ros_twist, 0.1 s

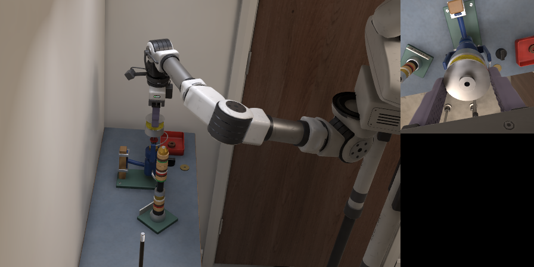R 787 -128 253, 0 0 -100, 18 -98 0, 56. Camera 544 1287 1189, 6 -82 -56, -98 -14 10

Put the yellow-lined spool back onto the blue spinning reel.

twist: {linear: {x: -0.001, y: 0.000, z: -0.018}, angular: {x: 0.00, y: 0.00, z: 0.00}}
gripper: {position: 0.046}
